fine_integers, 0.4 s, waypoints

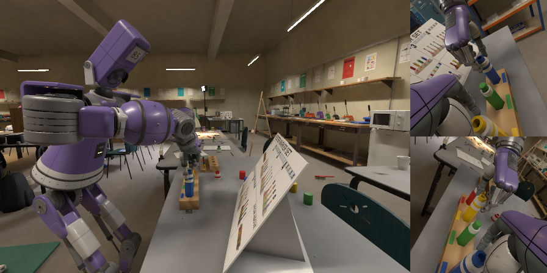R 476 -85 943, 0 0 -100, 6 100 0, 25, tips 15 19 124, 15 74 126, 7 44 74, -10 40 66. L 445 72 942, 0 0 -100, -55 84 0, 24, tips 15 -20 124, 15 -74 125, 6 -43 73, -10 -40 65. Base. Camera 649 -716 1181, -17 97 -15, 99 17 -1
47648,-8461,94345,1020,31378,-44,2463,1481,1931,12429,1511,7412,12587,651,4377,7366,-1009,4027,6569,44535,7243,94211,-8953,30093,43,2358,1510,-1986,12423,1477,-7372,12518,610,-4317,7310,-981,-4022,6542,0,0,0

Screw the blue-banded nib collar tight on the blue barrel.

47599,-8395,94255,-11193,29386,-14,2459,1490,1940,12430,1506,7461,12585,651,4389,7389,-1011,4026,6583,44589,7167,94151,-19963,24305,-50,2398,1489,-1964,12422,1461,-7352,12517,579,-4322,7333,-985,-4028,6585,6,-4,-2
